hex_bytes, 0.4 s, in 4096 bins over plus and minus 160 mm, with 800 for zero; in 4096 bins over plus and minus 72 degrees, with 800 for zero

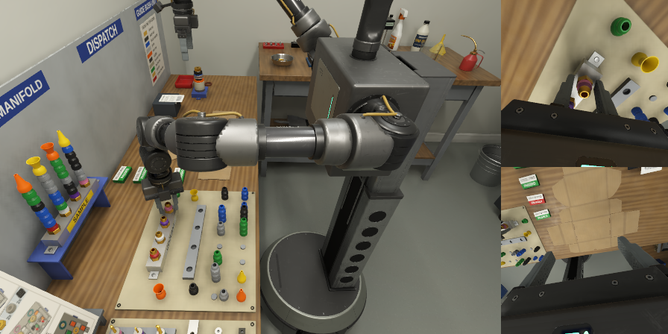R -215 331 1015, 0 100 0, -4 0 100, 110. L -246 678 591, 0 100 0, 93 0 36, 36. Base. Camera 726, 1 65 76, 100 -2 0

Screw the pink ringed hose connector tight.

8008008008008008000007F57F87FE7FF80424AAD1800800800
